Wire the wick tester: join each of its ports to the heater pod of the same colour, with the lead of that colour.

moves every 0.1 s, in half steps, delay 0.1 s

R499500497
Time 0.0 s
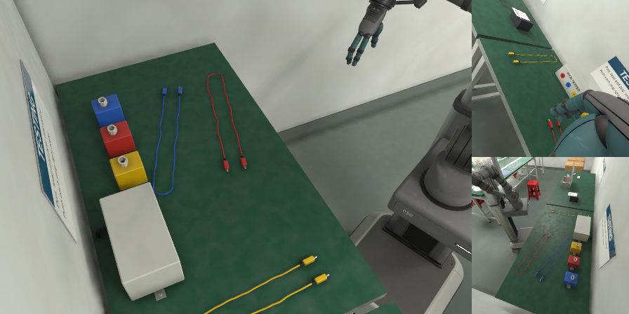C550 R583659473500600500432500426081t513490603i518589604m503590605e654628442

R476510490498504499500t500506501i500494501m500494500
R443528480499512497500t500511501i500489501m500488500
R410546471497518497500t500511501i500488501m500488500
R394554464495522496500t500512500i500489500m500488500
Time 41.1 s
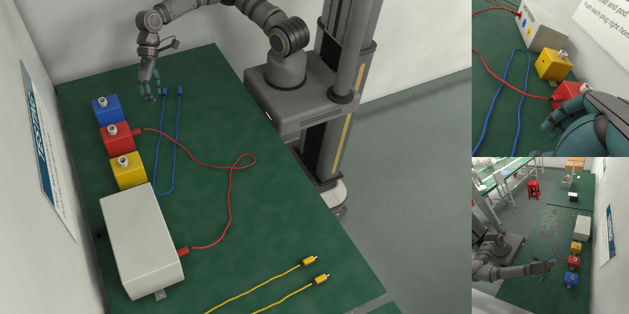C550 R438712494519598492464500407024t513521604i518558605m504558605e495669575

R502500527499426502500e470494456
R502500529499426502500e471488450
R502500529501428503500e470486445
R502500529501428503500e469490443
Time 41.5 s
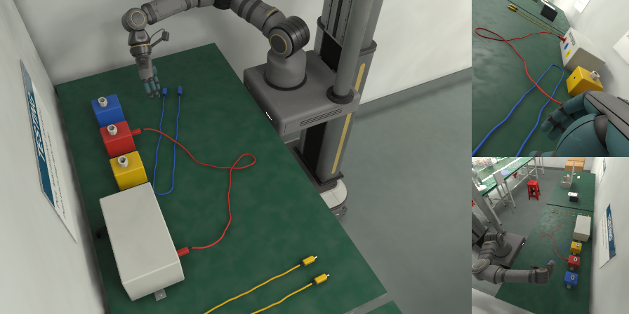C550 R439712499521598501505499400024t513521604i518558605m504558605e490669568

R502502529502428501500e470492439
R502502529500426500500e473498438
R502502529500426500500e478496437
R502502527499428502500e478498442
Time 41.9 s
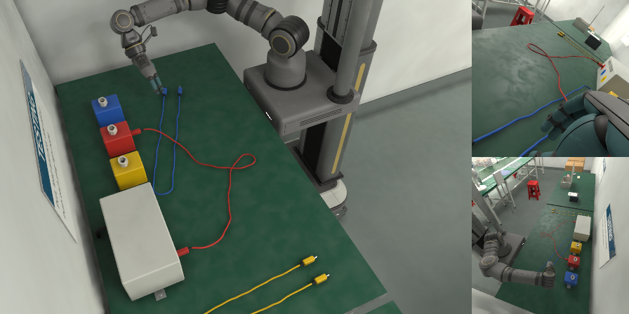C550 R439712504518598509545500410024t513521604i518558605m504558605e485667559

R504502527499428502500e483496446
R503504529500428500500e486496447
R503506529500428500500e490492449
R503506529500428500500e494490455
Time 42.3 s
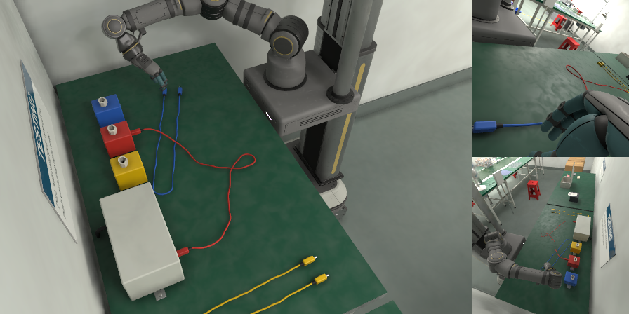C550 R439713509512598514577500436024t513521604i518558605m504558605e482667550

R504506527500426500500e502480458
R504508527500426500500e505472461
R504514523500426500500e505472465
R502518518500432500500e506480474
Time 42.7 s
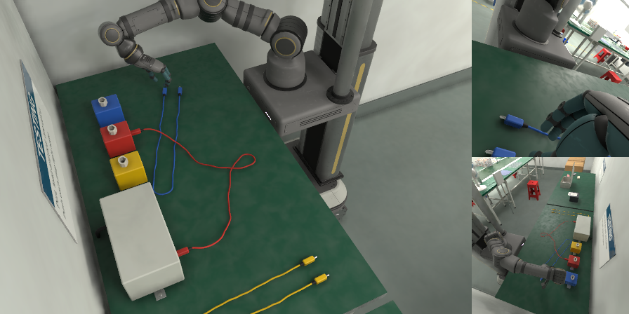C550 R439714514505598518596500472024t513521604i518558605m504558605e482664542

R500514511500450500500
R500508506
hold
hold
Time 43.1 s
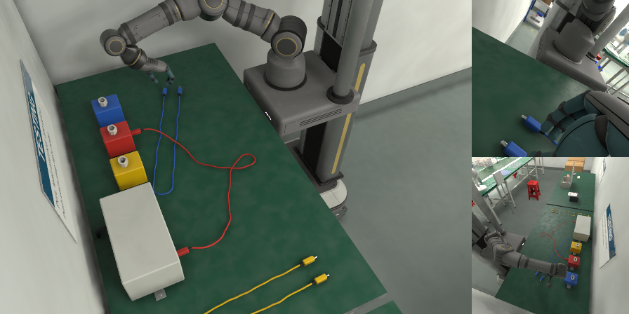C550 R439717516500598518600500503024t513521604i518558605m504558605e482662539

R500500500
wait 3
R501500498
hold
hold
R500500500
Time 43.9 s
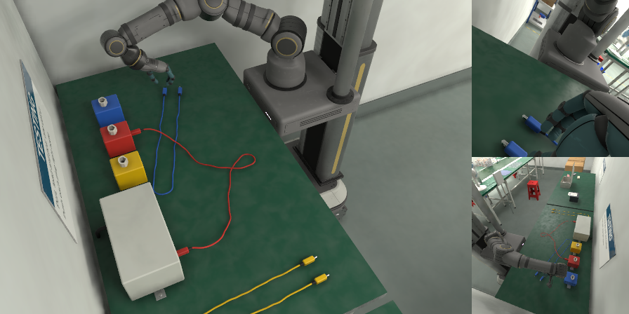C550 R440717516500598518600500504024t513521604i518558605m504558605e482661539

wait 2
R499528508499498502500
R499554514
R500568517
R499562514
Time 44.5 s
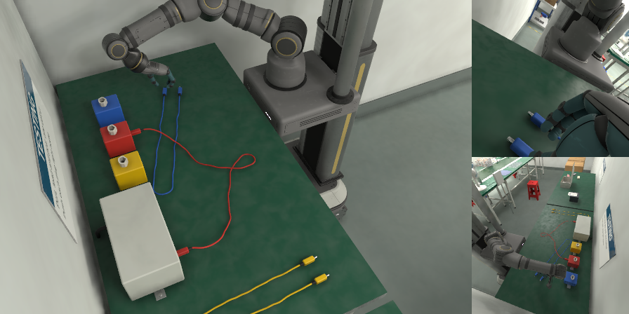C550 R439722517499598518600500505024t513521604i518558605m504558605e482662540

R498544510
R500528506
hold
hold
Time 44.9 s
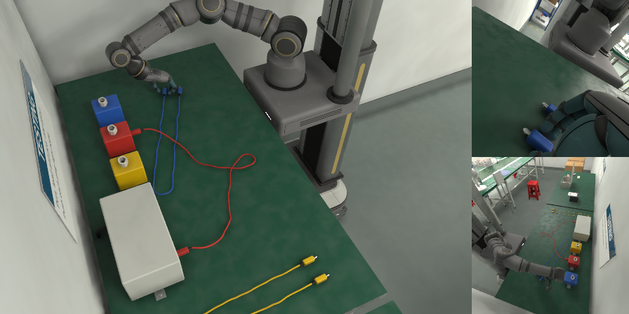C550 R439729519499598518600500505024t513521604i518558605m504558605e481666542

hold
Rt500501500i500498500m500498500
Rt500504500i500496500m500496500
hold
Ri500496500m500496500
Rt499503500i500496500m500496500
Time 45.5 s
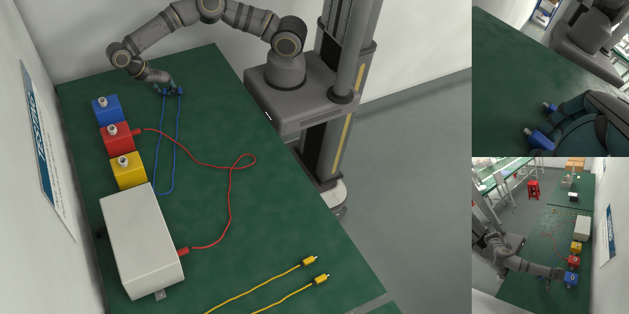C550 R439730519499598518600500505018t513524604i518555605m504554605e481666542

Rt499503500i500496500m500496500
Rt500503500i500496500m500496500
Rt500503500i500495500m500496500
Rt500499500i500495500m500498500
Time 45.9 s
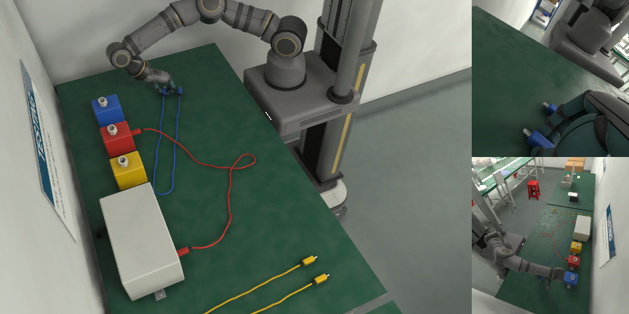C550 R439730519499598518600500505011t513526604i518551605m504550605e481666542

Rt501505499i499497499
Rt501512496i499495497m500498498
R500502500t502517494i499492496m500497498
Rm500496498
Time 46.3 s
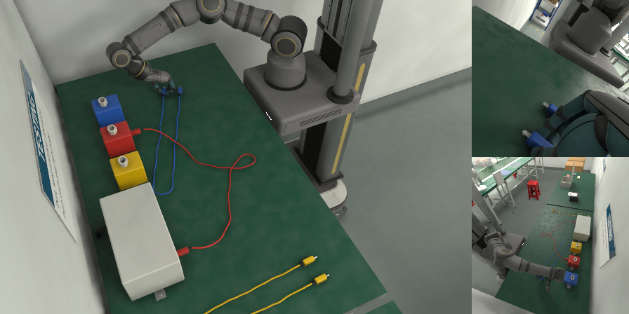C550 R439730519499598518600500505009t513527604i518549605m504549605e481666542

R500500500i499490496m500495498
hold
hold
R497478497500502500500
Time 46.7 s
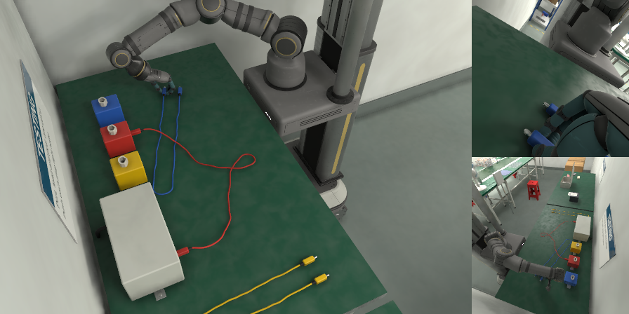C550 R439730519499598518600501505008t513528604i517549605m503549604e481666542

R494460493500510500500
R493456491500530500500
R493468491500550500500e500498500
R493482491501566498500
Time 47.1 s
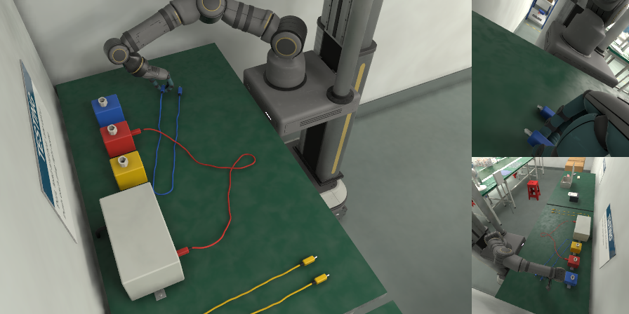C550 R439725518499598518600501500008t513528604i517549605m503549604e481665541

R490488492501572498500
R490490492501574498500t501514495
R490492492500574500500
R491492490500574500500
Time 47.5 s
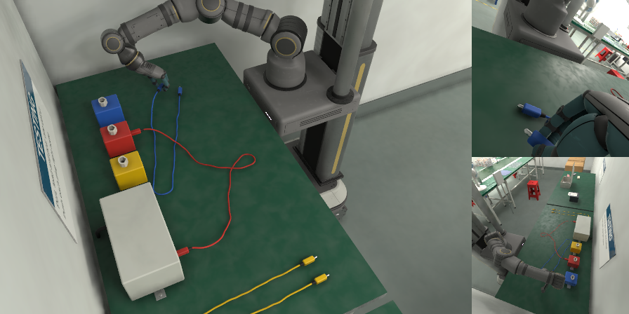C550 R438723517507598518593500462008t513528604i517549605m503549604e481666543

R491494490500574500500
R491494490501572498500
R491494490501572498500
R491494490499572497500
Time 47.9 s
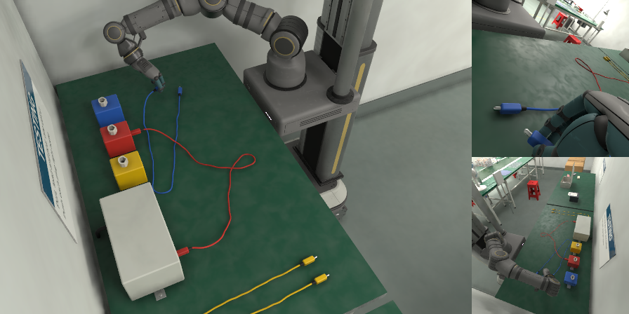C550 R436722515513598514573500431008t512529604i517549605m503549605e483664549

R491494490498574499500
R491494490498574499500
R491496490500574500500
R491496490500574500500
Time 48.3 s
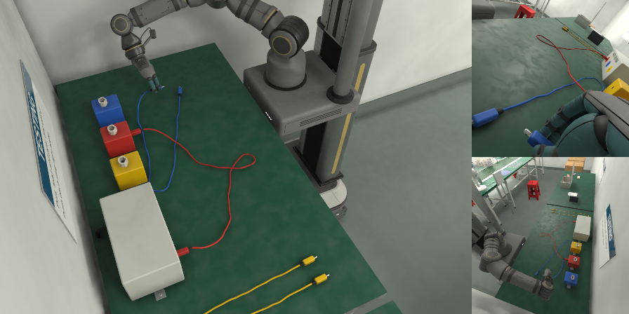C550 R435721513519598507534500406008t512529604i517549605m503549605e487660557

R490496492500574500500t500514495
R491496490498574499500
R491496490499572497500
R491498490499572497500
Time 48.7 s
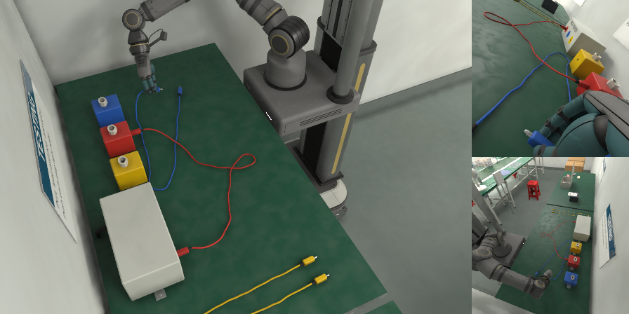C550 R434720511520598498493500400008t511529604i517549605m503550605e494654562

R491498490499574497500e546448499
R493498491500574500500e545446490
R493498491500574500500e544444481
R493498491500574500500e543448474
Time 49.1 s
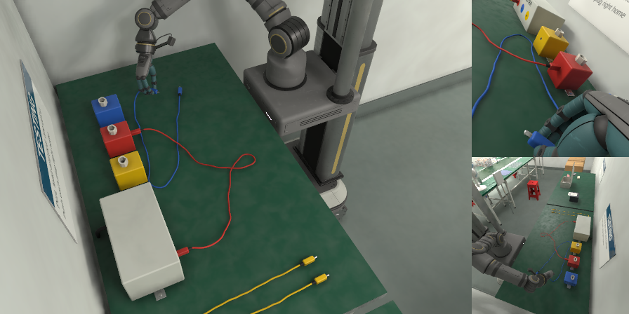C550 R432720509519598490453500412008t511529603i517549605m503550605e501646563

R491498490498574499500e538448463
R491498490498574499500t502513496m500494498e536450452
R491500490498572499500e533452440
R492500488500572500500e531454426
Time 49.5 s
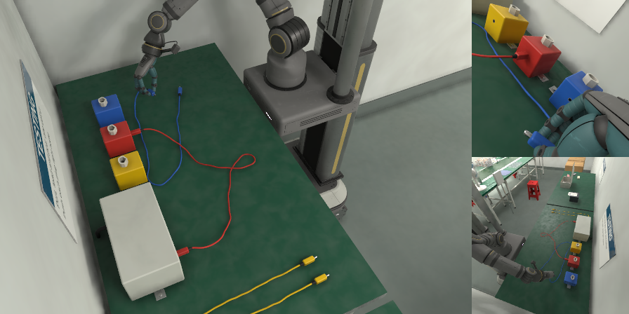C550 R431720507514597482421500439008t511529604i517549605m503550605e508637558

R493500491500570500500e528458419
R493498491499562502500e526466424
R494496493499550502500e521476437
R496496494500542500500e515484452
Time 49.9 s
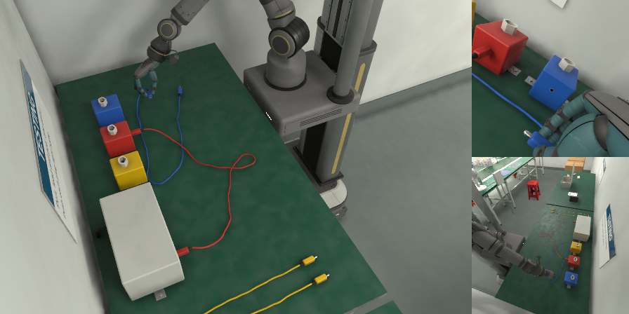C550 R430720505506597478403500474008t511528604i517548605m503549605e512630546

R496498494500538500500
R496498494498536499500
R496500494498536499500
R496498494498538499500
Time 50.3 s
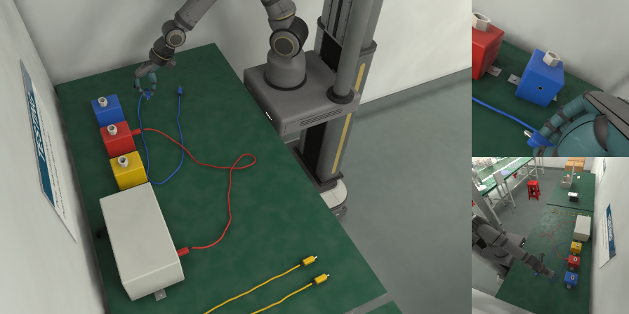C550 R429720504501597477400500496008t511528604i517548605m503549605e514628539

R494498493500542500500
R492498493499550502500
R490498492499562502500e486506486
R489498489499570502500e475512492
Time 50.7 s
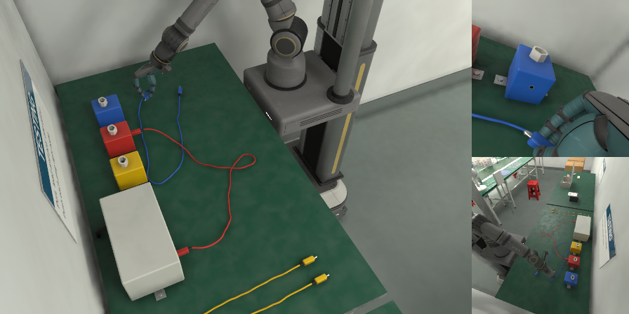C550 R428720503496597477402501518008t511528604i517548605m503549605e514628537

R489498489499574502500t503514495i500491497e465520497
R490500487499574502500e453528499
R490500487499574502500e444536499
R490502487499574502500e438542499
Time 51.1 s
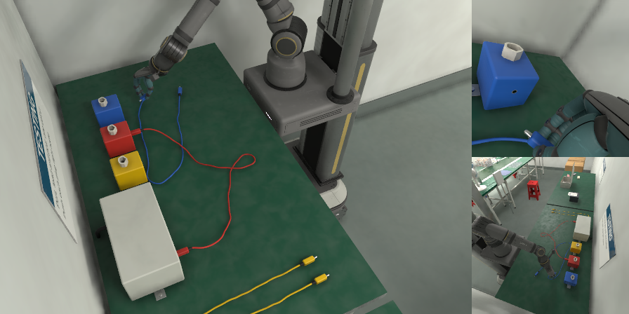C550 R426720501487597480417500555008t512528604i517549605m503549605e509631536

R487502489499572502500e433550495
R482506486499564502500e432558492
R476508484500552500500e436560488
R479508487500534500500e455546489
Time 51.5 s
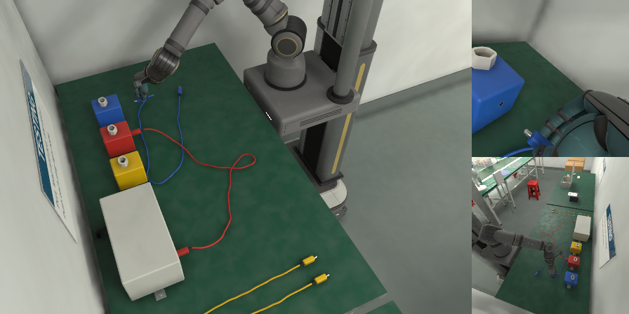C550 R424720499479597486445500584008t512528604i517549605m503549605e499638535

hold
hold
hold
R499500502
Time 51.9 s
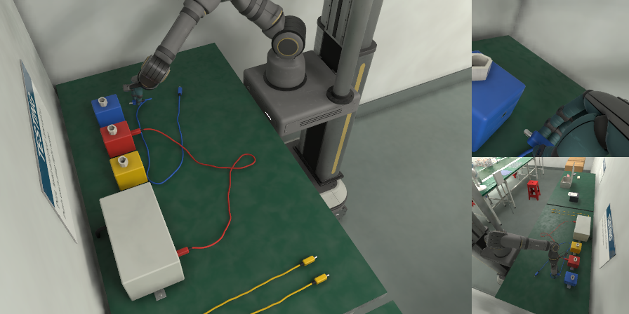C550 R421721498477597489458500591008t512528604i517549605m503549605e493644533

hold
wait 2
R485500494501498498500e487516501
R472498489e476530501
R465500486t501513496m501494497e470538501
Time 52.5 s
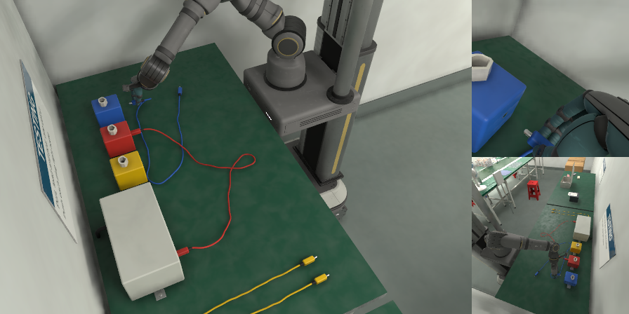C550 R420721497477597489458500591008t512528604i517549605m503549605e493644534

R468500487e473534498
R474500490e479528498
R480498492500500500500e483524500
R483498493e485522500
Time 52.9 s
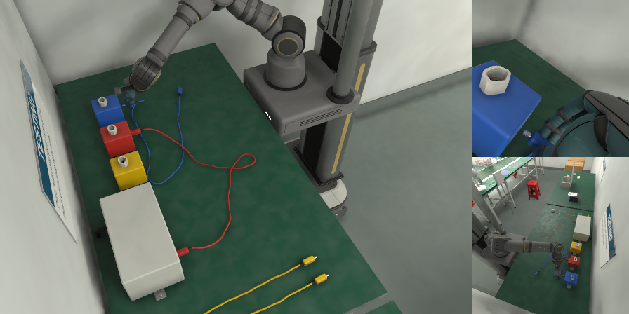C550 R415721495478597490457500590008t512528604i517548605m504549605e488650534

R485498494e487520501
R487500495e489518500
R485500494e489520500
Re490518503
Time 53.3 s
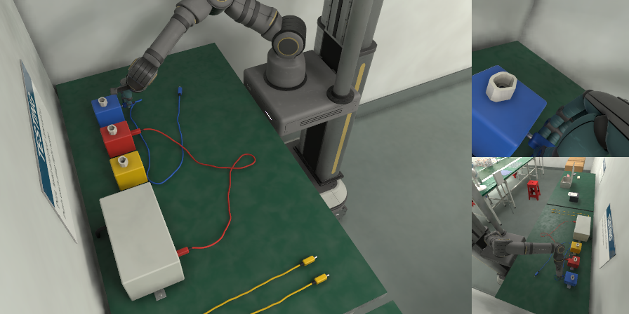C550 R413721495478597490458500591008t511528604i517548605m504549605e486653534

hold
R499500497t504514495e494510509
R504500500e496506511
Re497506512
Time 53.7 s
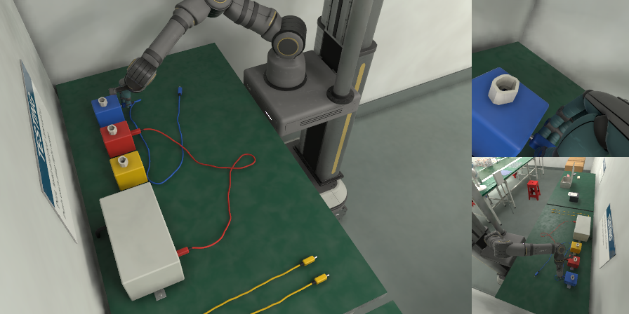C550 R413721495478597490458500591008t510528604i517548605m504549605e485656535

hold
hold
hold
hold
R501498498t502507498i500495498m500497498
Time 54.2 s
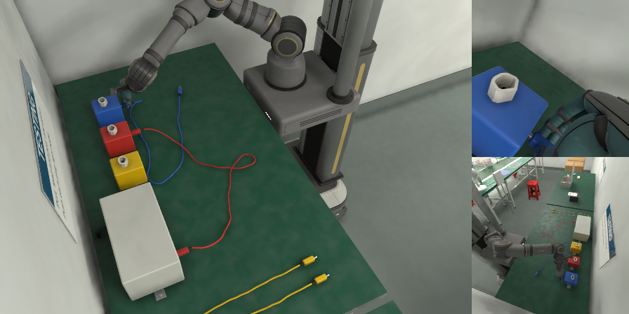C550 R413721495478597490458500591008t511528604i517549605m504549605e485656536

R501496498t499500500i500499500m500499500
Rt500499500i500501500m500501500
Rt500499500i500502500m500502500
R502498501t500498500i500502500m500503500
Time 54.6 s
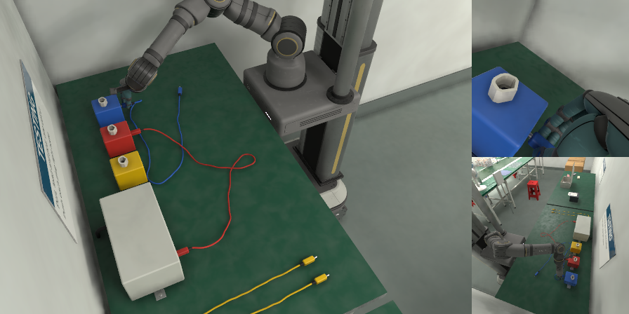C550 R413721494478597490457500590012t511526604i517551605m504550605e485656536

R505500504t500498500i500502500m500503500
R518502509
R531504514500502500500t501499500i500503500m500502500
R536504517m500502500
R533504515
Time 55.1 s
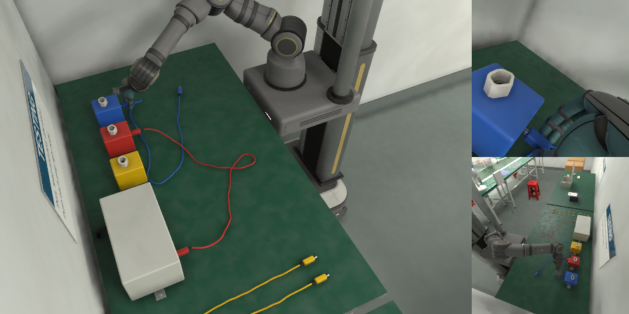C550 R416721495478597489458500591016t511524604i517553605m504553605e485655537

R522504511t501499500
hold
hold
hold
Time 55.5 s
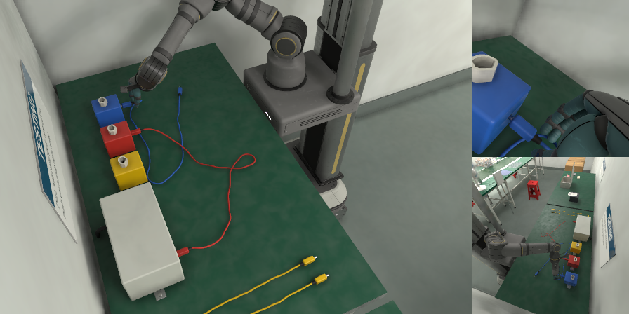C550 R420722497478597490458500591018t512524604i517555605m504555605e487653540

hold
R498500499501502498500t501504501i501495500m500496501
R499500497
Rt500504500i500494500m500495500
R498500499t500506500i500494500m500494500
R498500499t500506500i500494500m500494500
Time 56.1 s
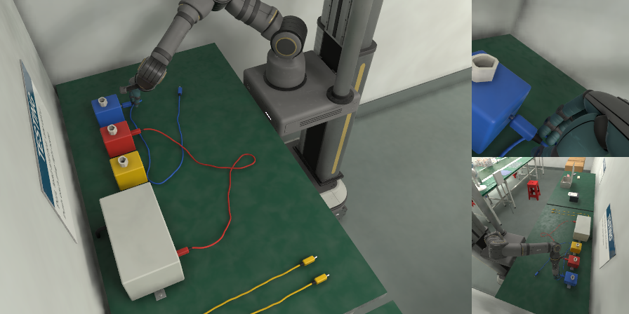C550 R420722497478597490459500591011t513527605i518550606m504551606e487653539

Rt500505500i500494500m500494500
Rt500501499i500498499
Rt501511496i499490496m500496498
R497498501t502521492i498484493m500493496
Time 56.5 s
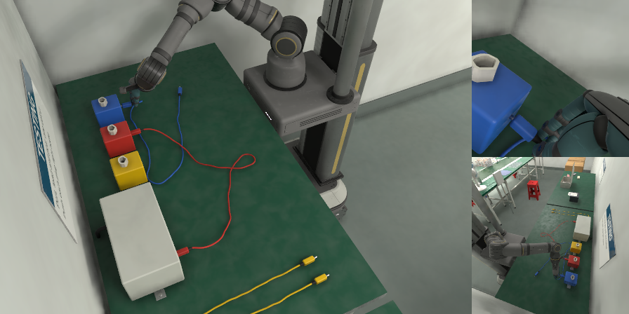C550 R420722497478597490459500591003t512530605i518547607m504545606e487653539

R497496501t503528488i498482491m500492495
R494496498
R493496497t504524490i501484493m501495497
R490498494t504525489i499482492m501494497
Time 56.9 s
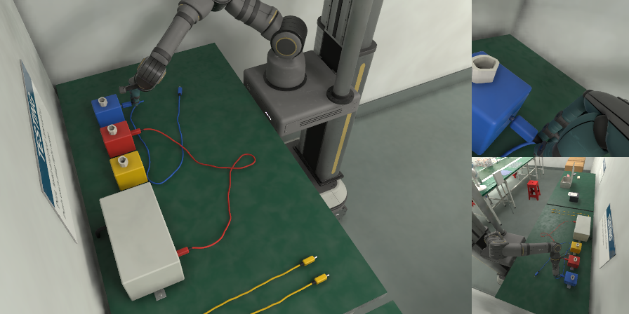C550 R419722497478597490459500591000t511532604i517545606m502543604e487653539

R486498492i499481491
R484500492m501493497
R481500493
R481502493
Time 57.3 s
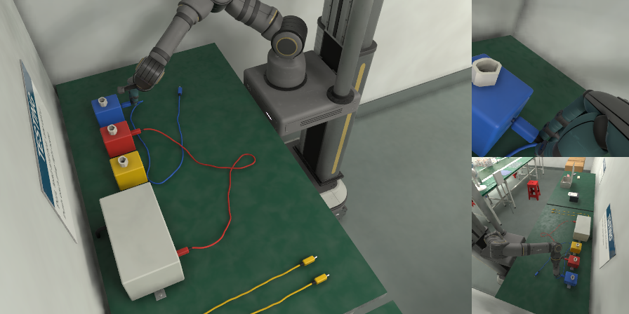C550 R419721496479597490459500591000t511533604i516546606m503543604e486654538

R484500492
R485500490
hold
hold
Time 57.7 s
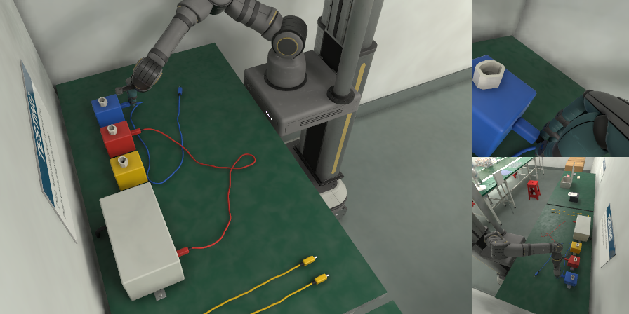C550 R418721496479597491459500591000t510533604i516546606m503542604e485655537

hold
R491498494t505522490i500482492m500496497
R494498498t504509496i501493496m500504499
R496498499t503494500i501507499m500512501
R494498498t502488500i500511499m500514501
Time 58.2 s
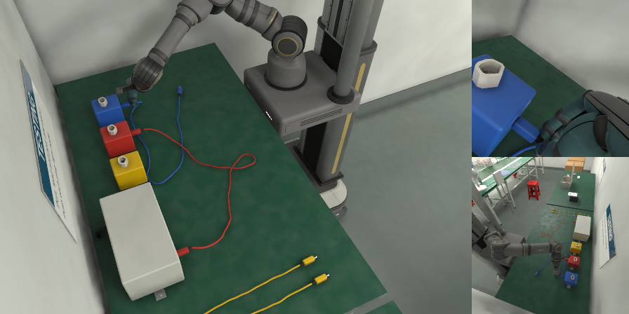C550 R418721496479597491459500591000t511533604i518547606m503543604e486655537

R496498499t502487500i501512499m500513501
Rm500506500
Rt500497500i500503500
Ri500499500
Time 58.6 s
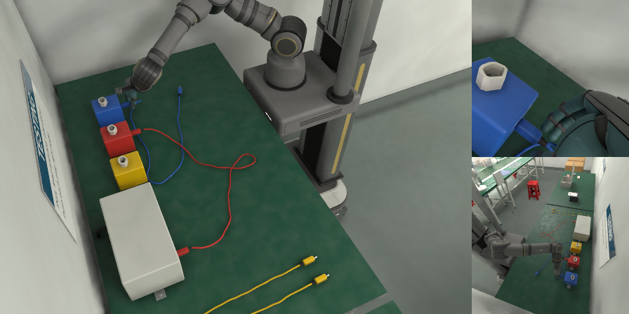C550 R417721496478597490459500591025t513520604i518559605m503558605e486654538

hold
Ri500499500
hold
R502496501
R507476505
R514458508500496500500
R516452508500478500500
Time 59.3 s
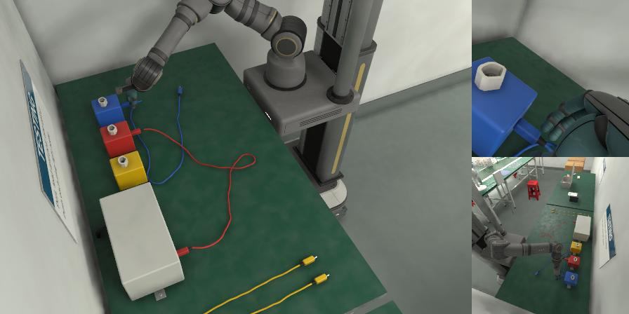C550 R418721496478597490459500591024t513521604i518558605m503558605e486654538

R516458508500456500500
R512470509500438500500
R511476511501430498500
R513482511501428498500
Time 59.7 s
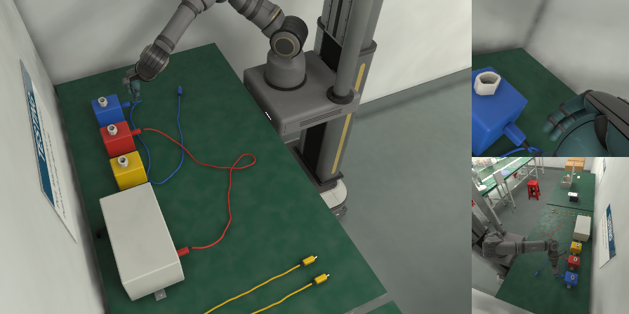C550 R420714497480597486442500582024t513521604i518558605m503558605e491648545

R516486513501428498500
R519490512500428500500
R518494514500428500500
R518496514500428500500
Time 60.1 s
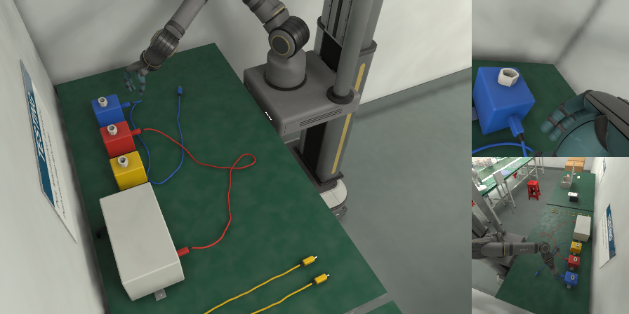C550 R423711499488597480415500552024t513521604i518558605m503558605e499644556

R518498514500426500500
R518498514500426500500
R518498514500426500500e518546574
R518498514500428500500e512560572
